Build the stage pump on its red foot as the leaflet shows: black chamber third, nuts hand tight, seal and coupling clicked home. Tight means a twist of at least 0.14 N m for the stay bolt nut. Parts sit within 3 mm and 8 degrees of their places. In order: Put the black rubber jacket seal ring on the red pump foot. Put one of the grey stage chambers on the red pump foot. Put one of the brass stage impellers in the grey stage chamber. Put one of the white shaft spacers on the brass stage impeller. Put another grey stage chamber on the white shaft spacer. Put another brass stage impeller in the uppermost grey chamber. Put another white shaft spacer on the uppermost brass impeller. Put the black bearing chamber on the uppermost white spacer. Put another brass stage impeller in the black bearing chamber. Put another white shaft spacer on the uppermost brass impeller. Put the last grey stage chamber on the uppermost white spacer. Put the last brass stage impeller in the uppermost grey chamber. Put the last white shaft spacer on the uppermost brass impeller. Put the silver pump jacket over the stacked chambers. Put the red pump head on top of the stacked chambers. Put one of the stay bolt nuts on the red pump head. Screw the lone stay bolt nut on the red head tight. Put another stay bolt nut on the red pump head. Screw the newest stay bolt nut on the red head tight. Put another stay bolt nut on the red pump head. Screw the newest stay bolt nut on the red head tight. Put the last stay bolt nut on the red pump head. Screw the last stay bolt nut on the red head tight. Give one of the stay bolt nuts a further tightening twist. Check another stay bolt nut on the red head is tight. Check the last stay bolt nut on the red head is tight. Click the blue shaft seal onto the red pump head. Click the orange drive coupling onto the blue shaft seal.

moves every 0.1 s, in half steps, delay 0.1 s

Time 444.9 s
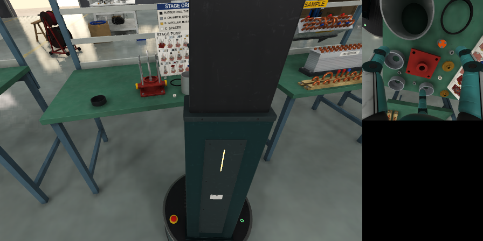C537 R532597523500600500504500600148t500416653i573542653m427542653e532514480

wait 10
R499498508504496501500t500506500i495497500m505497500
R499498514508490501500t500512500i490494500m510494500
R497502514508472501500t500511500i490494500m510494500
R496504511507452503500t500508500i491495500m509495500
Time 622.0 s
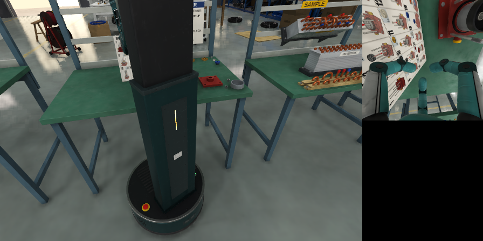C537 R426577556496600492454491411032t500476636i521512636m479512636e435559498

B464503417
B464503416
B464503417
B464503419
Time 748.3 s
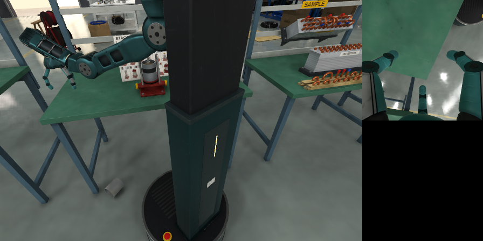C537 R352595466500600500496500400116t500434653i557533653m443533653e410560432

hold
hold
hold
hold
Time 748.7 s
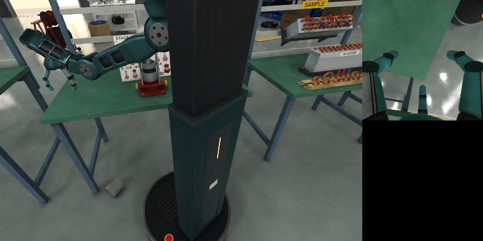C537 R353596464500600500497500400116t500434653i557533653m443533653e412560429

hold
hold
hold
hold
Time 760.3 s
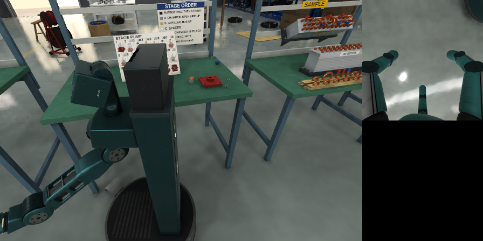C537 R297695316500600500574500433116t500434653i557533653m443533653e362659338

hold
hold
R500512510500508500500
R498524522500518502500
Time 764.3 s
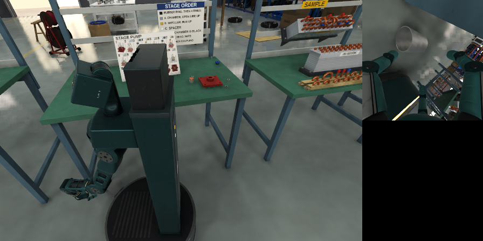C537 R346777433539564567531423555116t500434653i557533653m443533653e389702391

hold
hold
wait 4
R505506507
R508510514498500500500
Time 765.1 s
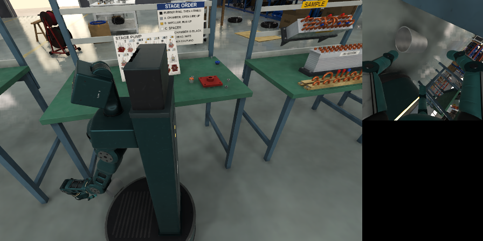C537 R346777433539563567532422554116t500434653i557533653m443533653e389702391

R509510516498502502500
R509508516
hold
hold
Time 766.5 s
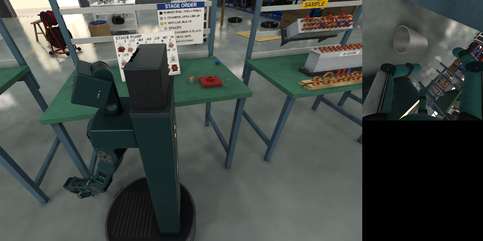C537 R348780436539564566533423555094t500491642i568539652m432539653e390702392

Rt500519486
Rt500515490
Rt500514491
Rt500513490
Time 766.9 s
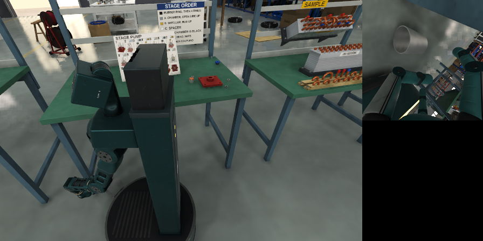C537 R348780436539564566533423555098t500515624i568539653m432539653e390702392

Rt500512489
R500502500
R500508500t500503491e500508500
R500520500e502522500
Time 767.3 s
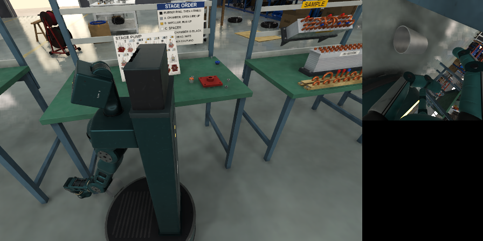C537 R348780436539564566533423555108t500529612i568539653m432539653e390702392

R500534500t500499496e502536500
R500548500t500499497e498540502
R500554500t500499496e493540503
R500550500e496540501
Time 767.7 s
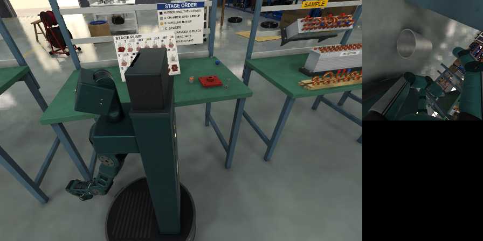C537 R349788436539564566533423555107t500529606i568539653m432539653e389708392

R500544500e500542502
R498540500e502542500
R500540500e502542500
R500542500e500542500
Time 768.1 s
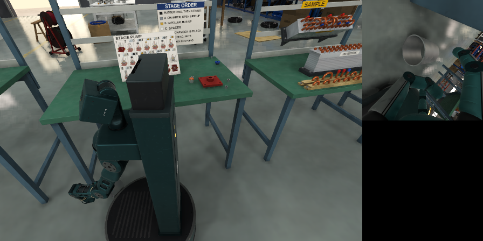C537 R348798436539564566533423555107t500529603i568539653m432539653e389717392

R500540500t500500501e502542500
R500540500e502542500
R500540500t500501502e502542500
R500534500t500500501e504544499
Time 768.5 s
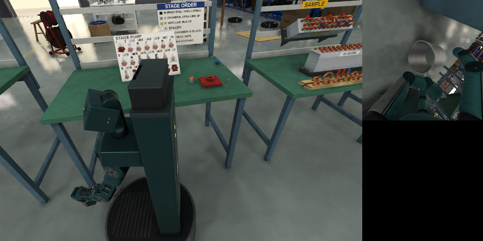C537 R349807436539564566533423555107t500529604i568539653m432539653e389725392

R500520500t500499498e508538500
R500506500t500499497
hold
Rt500500499
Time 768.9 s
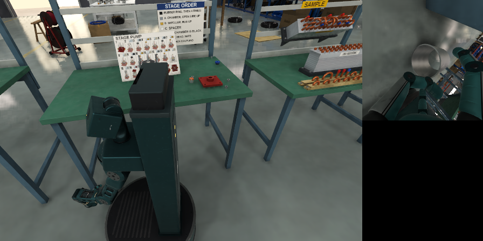C537 R348810436539564566533423555107t500528603i568539653m432539653e390733392

hold
hold
R505512507
R509524516t500500501
R512530523
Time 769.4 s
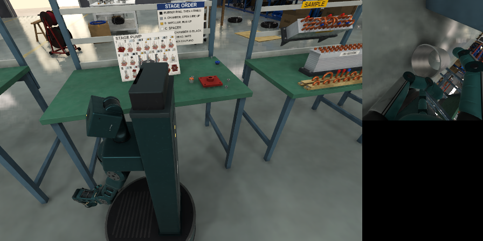C537 R349811437539564566533423555107t500528602i568539653m432539653e390732392

R512532523t500501502
R510532520
R508530514t500501502
R504524511t500500501
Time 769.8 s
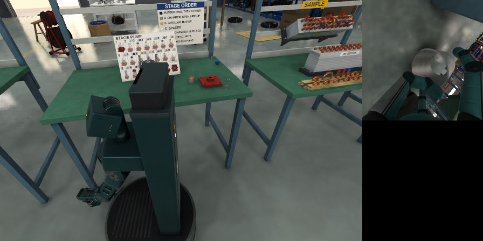C537 R352817441540564566533423555107t500529604i568539653m432539653e386730396

R503518507t500499498
R502510502t500499497
hold
hold
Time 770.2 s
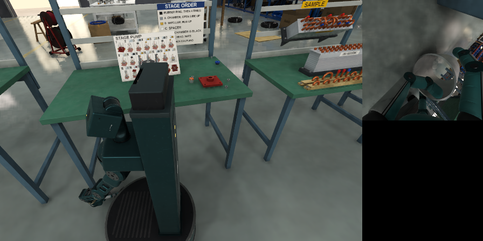C537 R352821443539564566533423555107t500528603i568539653m432539653e381726398

hold
Ri489494501m510494501
Rt500500501i488493502m512493502
Ri488493501m511493501
Rt500500501i490494500m509495500
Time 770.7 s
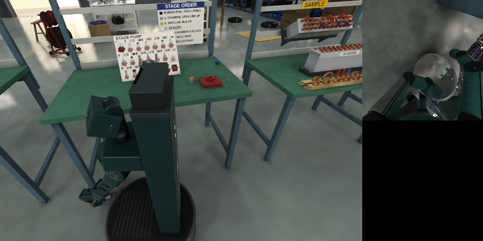C537 R352821443539564566533423555095t500528602i560534654m440535654e382727398

Rt500500501i492495499m508496499
Rt500501502i491495499m508495499
R500500500i489494499m511494499
Rt500501502i486492499m514492499
Rt500500502i484491500m515491500
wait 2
R498494498498500500500
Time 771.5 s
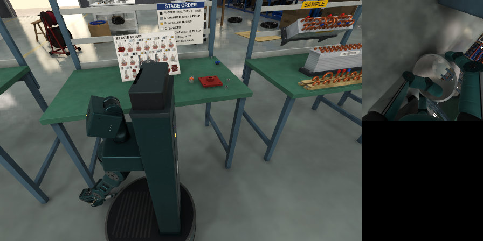C537 R352821443539564566533423555086t500529606i553531653m446531653e382727398

R495486493496500501500
R484480479493500505500
R472480464489500506500
R467478457486500508500
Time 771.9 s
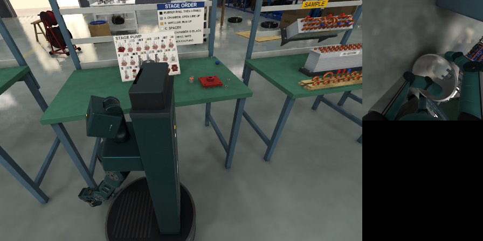C537 R351819441538567564534426557085t500529607i553531653m446531653e386730396

R468478455484500509500
R468480455484500509500
R466480455484500509500
R466478455484500509500
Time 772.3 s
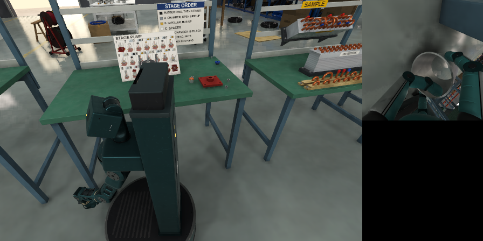C537 R344815431533576556539435565086t500529607i553531653m446531653e388731394

R466478455484500509500
R465480457482500511500
R467480457480500510500
R467478457480500510500
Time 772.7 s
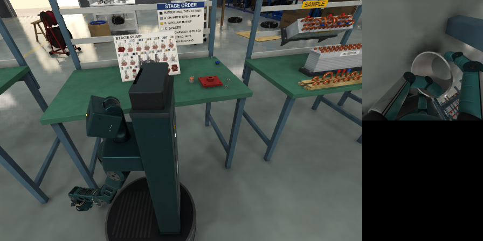C537 R336812422527585546543447573085t500529607i553531653m446531653e388732392

R467478457480500510500
R467476457479500512500
R469476458477500514500
R471478460475498516500
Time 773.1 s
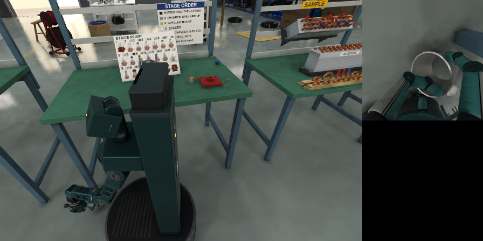C537 R329807412519593532547462580086t500529607i553531653m446531653e388732392

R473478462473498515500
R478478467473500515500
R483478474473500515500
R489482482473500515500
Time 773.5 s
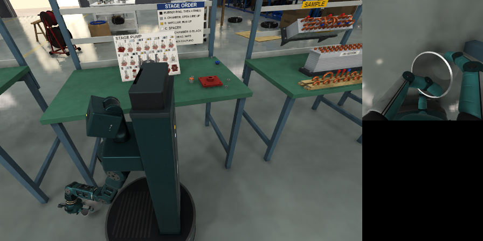C537 R323803404508599514550484585086t500529607i553531653m446531653e389732393

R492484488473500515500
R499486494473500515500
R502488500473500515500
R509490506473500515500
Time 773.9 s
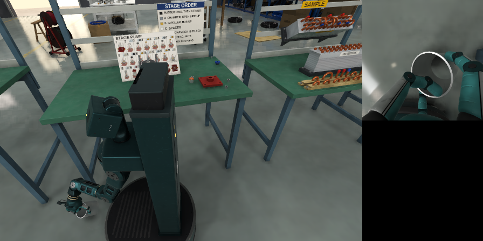C537 R321800400496600494550507586086t500529607i553531653m446531653e393733395

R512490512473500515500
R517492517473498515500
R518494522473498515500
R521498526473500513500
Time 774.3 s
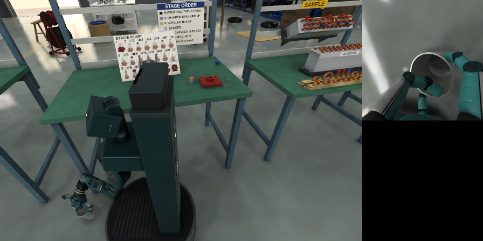C537 R323798402485595474548530583086t500529607i553531653m446531653e396734400

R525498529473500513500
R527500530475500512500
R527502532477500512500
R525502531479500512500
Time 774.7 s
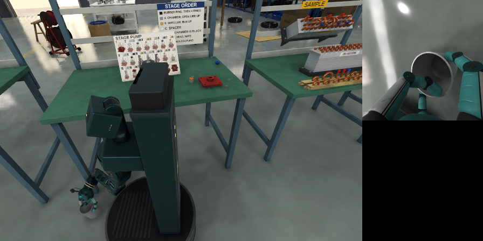C537 R328798407475586456543551575085t500529607i553531653m446531653e397732407

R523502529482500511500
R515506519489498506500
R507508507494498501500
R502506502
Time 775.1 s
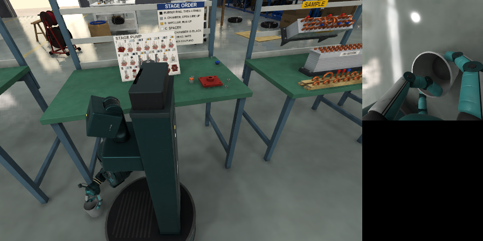C537 R332799412468577445538564567086t500529607i553531653m446531653e395727417

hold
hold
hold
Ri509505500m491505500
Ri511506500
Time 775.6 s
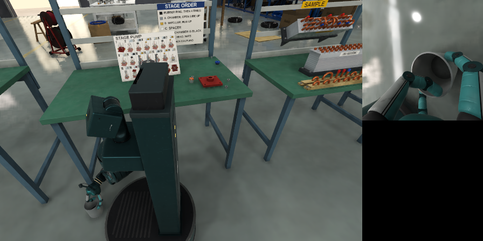C537 R332799412469577444538564567086t500529607i553530653m445531653e393725419

Ri513507498m489506499
R500502498500500502500t500500498i510506499m491505499
Rt500500497i507504499
Ri503502500
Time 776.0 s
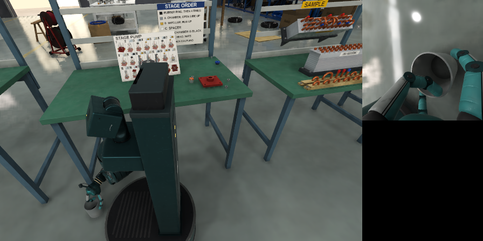C537 R332800412468577444538564567104t500529606i566538652m434538653e393725419

Rm499500500
Ri499500500m501500500
Rt500500501
hold
Rt500500502
Rt500500501
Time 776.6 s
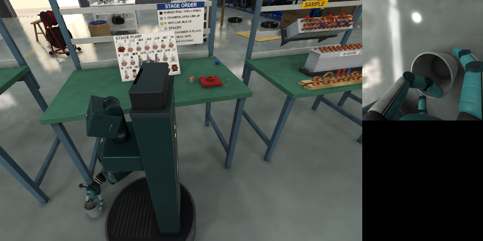C537 R332800412468577444538564567108t500529605i568539652m432539652e393725419

R500498500t500499497
R500486502
R502476502502500498500
R502472500514500492500
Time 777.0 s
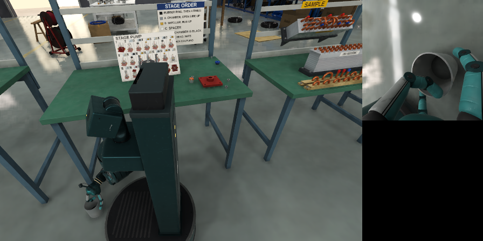C537 R332798412468577444538564567107t500528603i568539652m432539652e394726418

R502474500525500486500
R502478500539500479500
R502484502548500472500
R501486504554500472500t500500501
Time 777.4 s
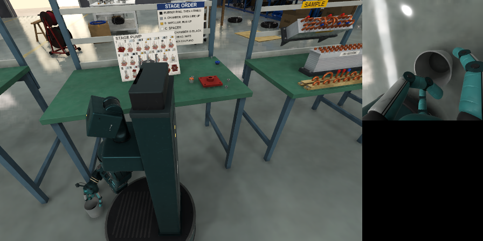C537 R333794413477588458543548576107t500528602i568539652m432539652e401733407

R501488506554502474500
R501490504543502478500t500501501
R502494502530500483500t500501501
R502496502516500491500t500501502
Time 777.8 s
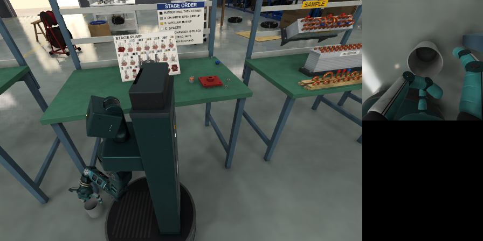C537 R334792415495600493550509586107t500528603i568539652m432539652e401736399

Rt500500501
Rt500499498
Rt500499497
Rt500492512i478487502m522487502
Rt500462540i474485500m526485500
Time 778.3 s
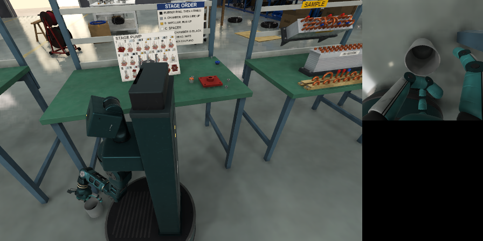C537 R334791415500600500550500587107t500528603i568539652m432539652e400736398

Rt500426546i485491499m516491499
Rt500431531i501501498m499501498
Rt500449510i511506499m489506499
Rt500475502i514508500m485508500
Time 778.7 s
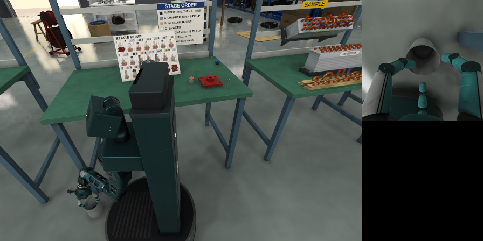C537 R334791415500600500550500587081t500462652i547527652m453527653e400736398

Rt500475499i515509500m486508500
Rt500478499i511507501m486508500
Rt500483500i509505501m488507500
Rt500492500i508505500
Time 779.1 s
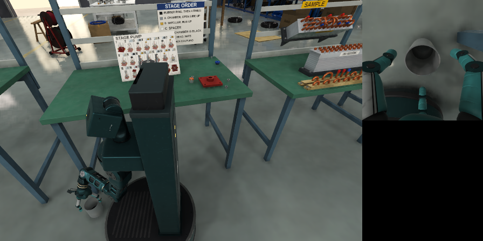C537 R334791415499600500550501587133t500426653i565538653m435537653e400736398

Rt500496500
Rt500496499
hold
R500504500t500510500i495497500m505497500
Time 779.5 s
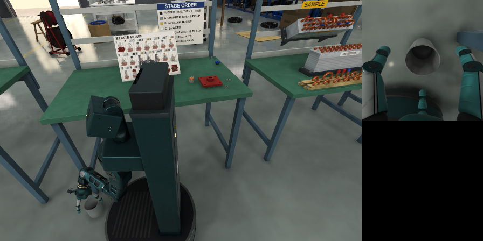C537 R334791415499600500550501587148t500416653i573542653m427542653e400736398

R500512500t500513500i490494500m509495500
R500520498t500511499i491495499m509495499
R500524498t500507499i491495499m509495499
R500526500t500505500i497498500m504498500
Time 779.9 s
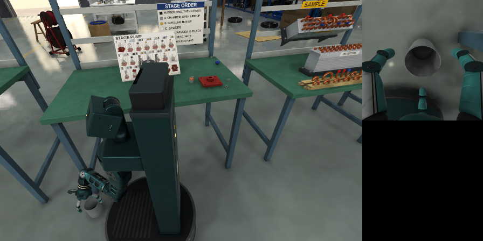C537 R334793415499600500550501587130t500427653i564537653m436537653e401736398

R500526500t500501500
R500524500t500503501i487493501m513493501
R500524500t500497500i498499500m502499500
R500522500t500501500i498499500m502499500
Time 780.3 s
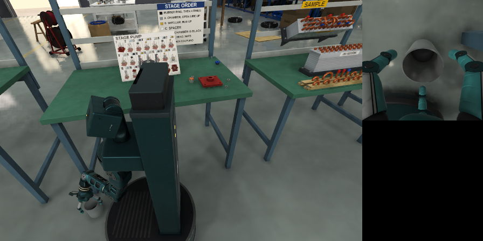C537 R334799415500600500550500587117t500432653i558533653m443533653e400736398

R500520500i504503499m495503499
R500514500
hold
hold
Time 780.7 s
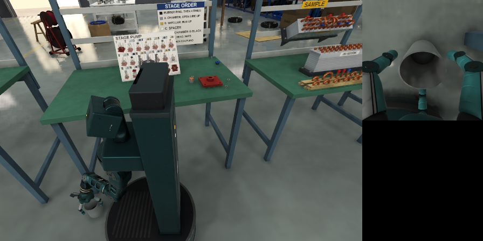C537 R334803415500600500550501587117t500433653i557533653m443533652e400736398

hold
Rt500507500i495497500m505497500
hold
Ri495497500m505497500
Ri495497500m505497500
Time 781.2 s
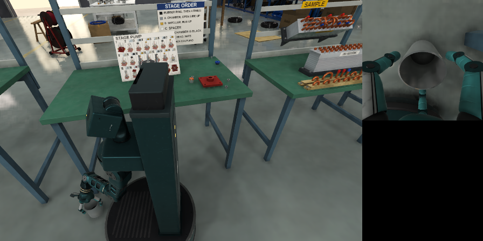C537 R334803415499600500550501587107t500439653i554531652m446531652e400736398

Ri495497500m505497500
Rt500501499i495497500m505497500
Rt500503499i495497500m505497500
Rt500504500i495497500m505497500
Rt500504500i500500501m500500501
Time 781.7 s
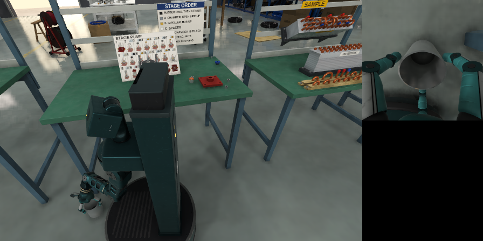C537 R334803415499600500550501587097t500441652i548528652m452528652e400736398

Rt500504500i500500501
Rt500504500i499500500
Rt500501501m501499500
Rt500509500i488493499m512493499
Rt500518498i477487496m524486496
Rt500524496i470483493m530483493
hold
Rm529483493
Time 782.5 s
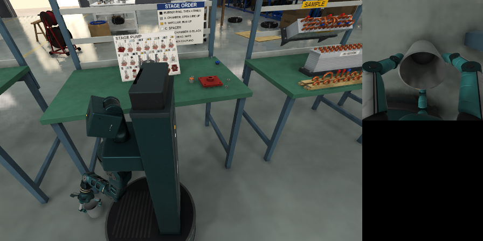C537 R334803415499600500550501587091t500447652i547527652m453527653e400736398

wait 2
R500488500
R499478496
R495476483
R492476468
R491480460
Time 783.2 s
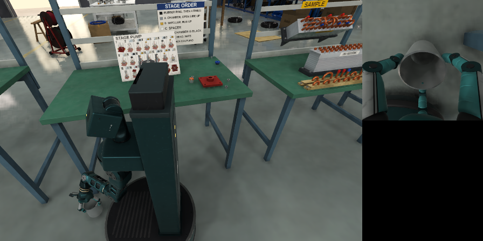C537 R334800414499600500550500587091t500447652i547527652m453527653e400736397

R490484457
R493490462
R493492470
R497494483
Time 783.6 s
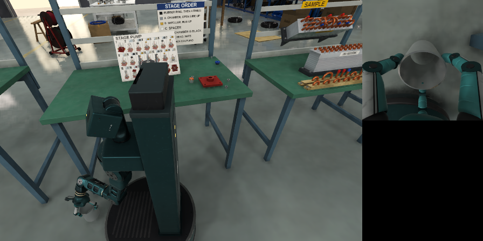C537 R332797405500600500550500587091t500447652i547527652m453527653e401737394

hold
hold
hold
R498494502
R498490500e498492502
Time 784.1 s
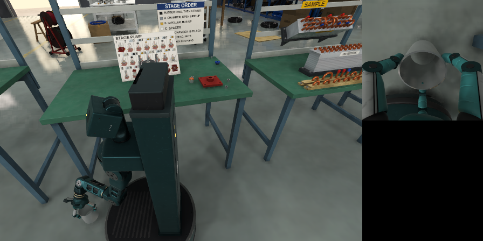C537 R332797403500600500550500587091t500447652i547527652m453527653e402737393

R500482500e498484500
R500474500e500476500
R500468500e498468500
R500460500e498460500
